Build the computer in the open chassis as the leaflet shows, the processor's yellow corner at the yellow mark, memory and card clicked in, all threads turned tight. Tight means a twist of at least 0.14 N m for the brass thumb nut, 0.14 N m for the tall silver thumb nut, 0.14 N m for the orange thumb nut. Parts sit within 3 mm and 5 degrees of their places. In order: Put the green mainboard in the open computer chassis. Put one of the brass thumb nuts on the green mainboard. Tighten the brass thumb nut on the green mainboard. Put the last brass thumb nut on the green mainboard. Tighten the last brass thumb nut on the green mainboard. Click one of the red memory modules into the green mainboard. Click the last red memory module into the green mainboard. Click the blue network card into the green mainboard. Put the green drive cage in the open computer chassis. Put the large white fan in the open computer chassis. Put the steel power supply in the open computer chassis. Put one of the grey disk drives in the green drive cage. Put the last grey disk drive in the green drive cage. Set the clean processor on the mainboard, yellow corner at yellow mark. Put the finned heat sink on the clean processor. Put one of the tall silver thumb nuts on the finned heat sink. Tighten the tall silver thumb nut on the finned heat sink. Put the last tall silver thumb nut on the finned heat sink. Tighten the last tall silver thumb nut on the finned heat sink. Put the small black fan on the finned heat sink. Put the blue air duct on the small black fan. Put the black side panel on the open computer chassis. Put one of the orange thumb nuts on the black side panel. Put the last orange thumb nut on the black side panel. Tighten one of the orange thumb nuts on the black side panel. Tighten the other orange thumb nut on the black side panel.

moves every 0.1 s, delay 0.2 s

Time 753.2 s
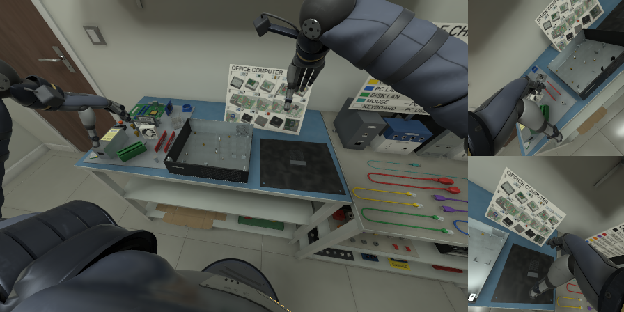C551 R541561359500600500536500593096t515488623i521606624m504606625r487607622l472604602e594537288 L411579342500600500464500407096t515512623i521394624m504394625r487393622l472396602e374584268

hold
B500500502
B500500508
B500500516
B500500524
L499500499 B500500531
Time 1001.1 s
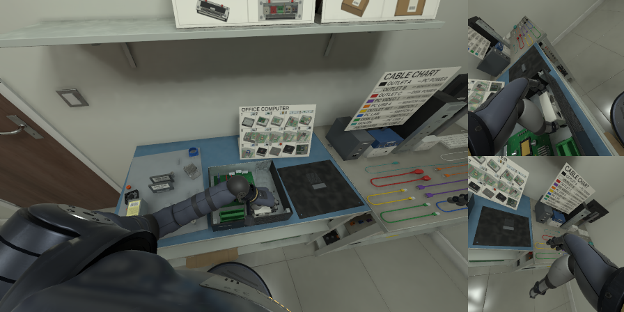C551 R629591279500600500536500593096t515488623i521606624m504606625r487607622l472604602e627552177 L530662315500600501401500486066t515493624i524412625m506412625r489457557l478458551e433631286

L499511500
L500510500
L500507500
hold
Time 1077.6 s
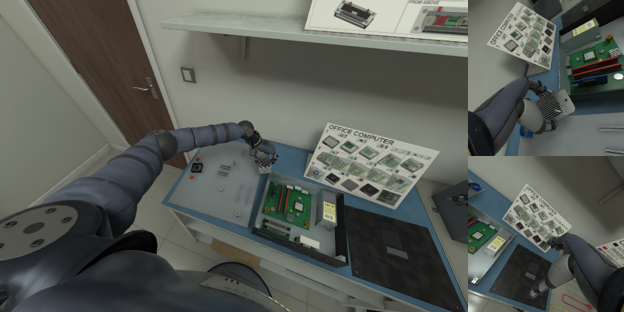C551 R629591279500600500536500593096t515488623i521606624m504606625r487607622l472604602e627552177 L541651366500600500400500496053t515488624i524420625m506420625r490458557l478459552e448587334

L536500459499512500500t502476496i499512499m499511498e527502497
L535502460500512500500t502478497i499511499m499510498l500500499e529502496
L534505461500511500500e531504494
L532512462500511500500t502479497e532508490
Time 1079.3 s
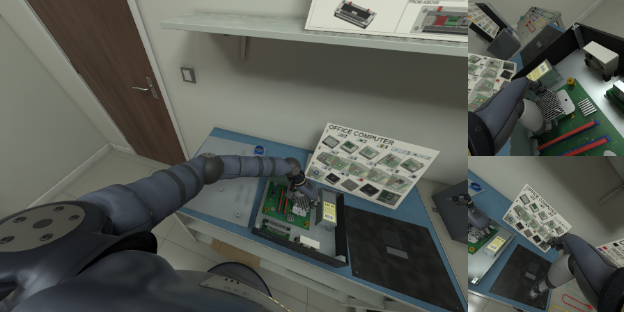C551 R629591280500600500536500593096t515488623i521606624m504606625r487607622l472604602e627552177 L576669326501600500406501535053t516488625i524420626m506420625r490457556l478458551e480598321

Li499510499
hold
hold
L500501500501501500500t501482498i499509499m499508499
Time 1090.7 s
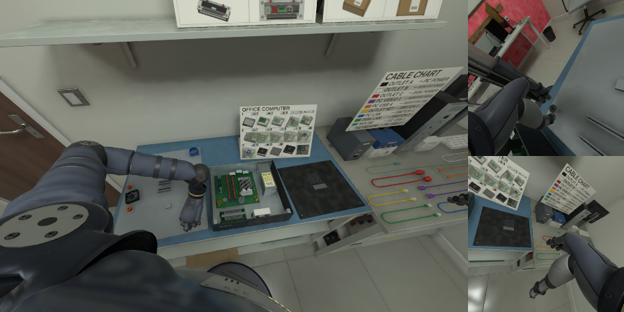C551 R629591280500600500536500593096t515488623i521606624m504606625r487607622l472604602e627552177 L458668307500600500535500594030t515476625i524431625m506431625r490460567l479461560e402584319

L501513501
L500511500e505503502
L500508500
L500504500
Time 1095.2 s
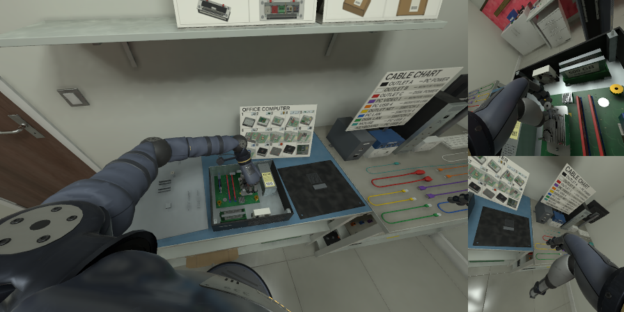C551 R629591280500600500536500593096t515488623i521606624m504606625r487607622l472604602e627552177 L516665342500600500444500583012t515466624i523440625m506440625r490457556l478458551e440592331

Lt501488496
Lt501489497
L499501500499499500500t501491497i499506498
L499502500499499499500t501492497i499505498m500504498
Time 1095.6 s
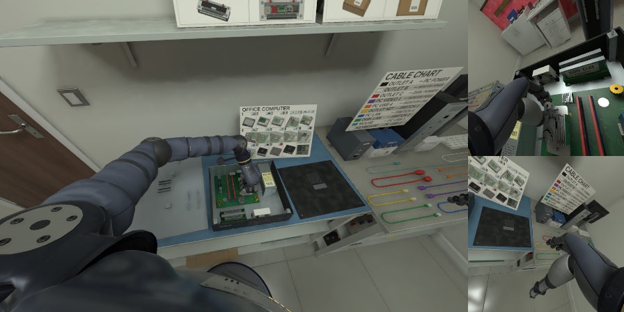C551 R629591280500600500536500593096t515488623i521606624m504606625r487607622l472604602e627552177 L516665342500600500444500583011t515466624i524440625m506440625r490457556l478458551e440592331

L499504500499500499500t501493498m500503499
L499505500499500499500t501493498i499504499
L500505500t501489497i499506498m500505498
L500505500t502486496i498507498m499506498
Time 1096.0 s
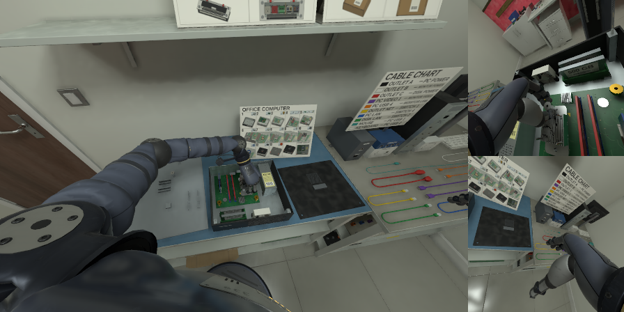C551 R629591280500600500536500593096t515488623i521606624m504606625r487607622l472604602e627552177 L516667342501600498443502582012t515466624i524440625m506440625r490457556l478458551e440593330

L500504500t502487496
Lt501489497
L500501500t501490497i499506498m500505498
Lt501492497m501504498
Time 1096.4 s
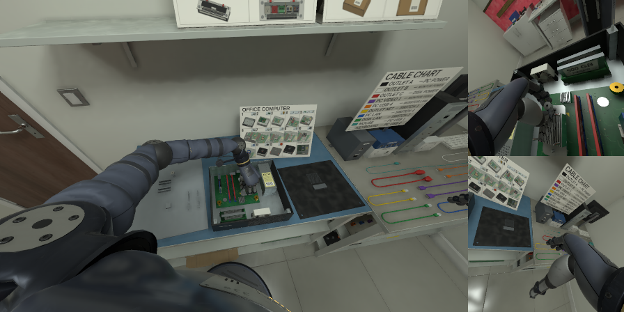C551 R629591280500600500536500593096t515488623i521606624m504606625r487607622l472604602e627552177 L516668342501600498443502582011t515466624i524440625m506440625r490457556l478458551e440594330

Li499505498
Lt501493498m500503499
Lt501490497i499506498m500504498
Lt501485495i499509497m499507497
Lt502482494i499510497m500508496
Li498510497
L500500500500502500500t502480492i497511496m500509496
L500500500500513500500t502477491i497512495m499510495
L500501500500525500500t502478492m499510496
L501501500500535500500
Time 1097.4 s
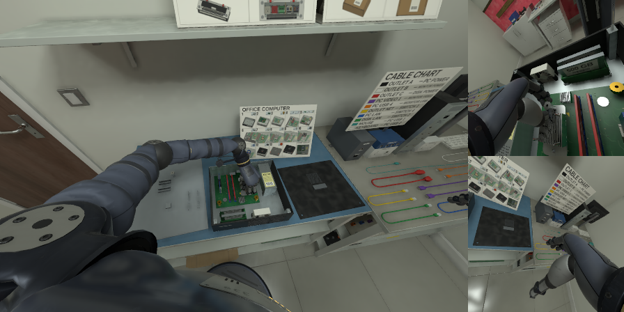C551 R629591280500600500536500593096t515488623i521606624m504606625r487607622l472604602e627552177 L516668342501600498446502584010t516465624i523440625m506440624r490457556l478458551e443594330

L501500500500542501500i498512496e545492503
L501500500500545501500
L501501500500542500500t501480492i498511496m500508496
L500500500500526500500t501482493
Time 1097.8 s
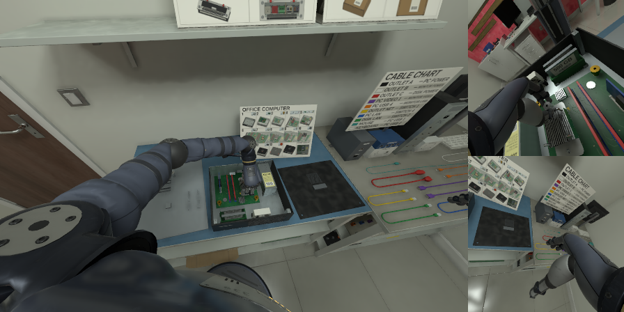C551 R629591280500600500536500593096t515488623i521606624m504606625r487607622l472604602e627552177 L516668342500600498498502600010t516465624i523440625m505441624r490457556l478458551e460591331

Lt500484494i498511496m501507497
L499500500500502501500t500485494i499510496
Lt500485495i499510497
Li499509497m500506497
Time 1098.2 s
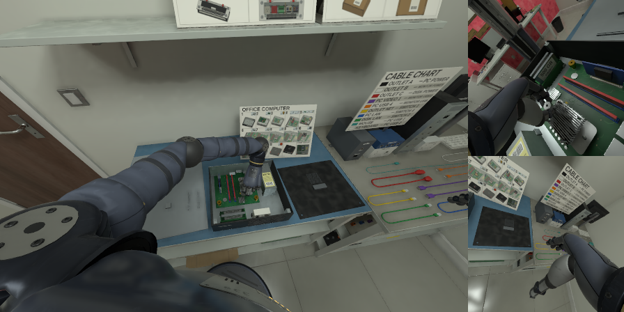C551 R629591280500600500536500593096t515488623i521606624m504606625r487607622l472604602e627552177 L516668342499600498529502596010t516465624i523440625m506441625r490457556l478458551e466591331

Lt500488496i498506498m500505498
Lt500496499i499502499m500502499
L499501500500496499500t500501500i500499500m500499500
L500501500503480499500t500502500i500498500m500498500
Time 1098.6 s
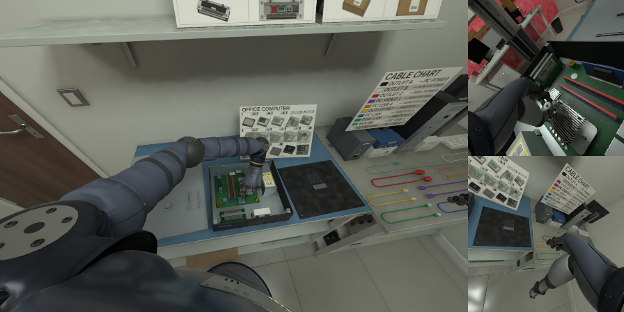C551 R629591280500600500536500593096t515488623i521606624m504606625r487607622l472604602e627552177 L516668342499600498530502596011t515466624i524440625m506440625r490457556l478458551e466591331

L500500499506463499500t500503500i500497500m500497500e461501505
L500500499506454500500t501504500i500497500m500497500
L500499499506452501500i500498500
L501499498506452502500t500502500e455500498
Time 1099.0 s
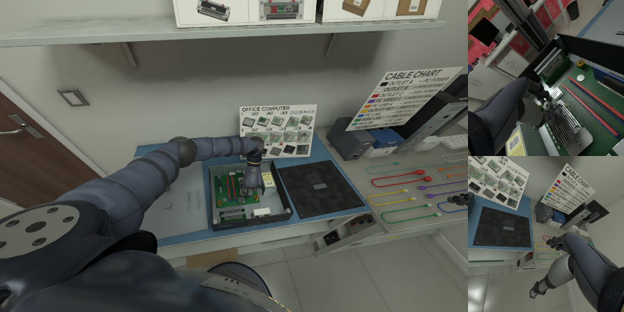C551 R629591280500600500536500593096t515488623i521606624m504606625r487607622l472604602e627552177 L516669342499600504492496600017t515469624i524437625m506437625r490457556l478458551e452592332

L502498499506452502500i500500499m500499500
L502499499505452503500t500501500i500499500r500500503l500500503
L502499500504452504500m500499500r500502506l500501504e475493499
L501499500503454505500t500501500m500499500r500501504l501503504e482498497
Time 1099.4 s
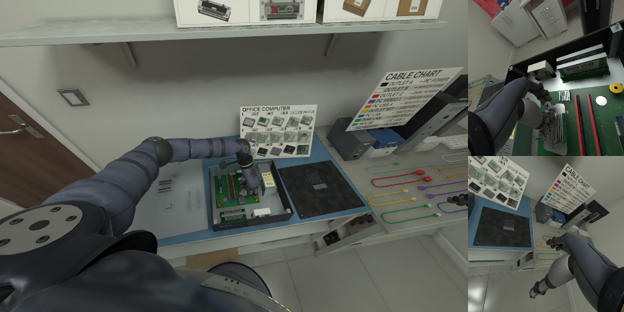C551 R629591280500600500536500593096t515488623i521606624m504606625r487607622l472604602e627552177 L516668342490599509429486569021t515471624i524436624m506435625r490457556l478458551e436591331

L502499500502457505500r500502505l501502504e486514489
L502500500501471503500
L500500500501488501500r500501503l500500503
Lr500500502
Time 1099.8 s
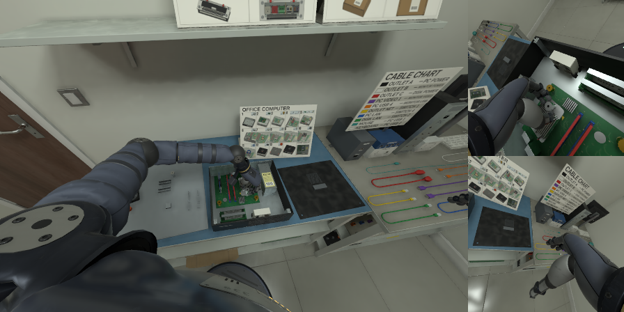C551 R629591280500600500536500593096t515488623i521606624m504606625r487607622l472604602e627552177 L517668341479598502403478512023t515472624i524434625m506434625r490459563l479461557e430594328

Lr500500502
Li500499500
hold
Ll500500501
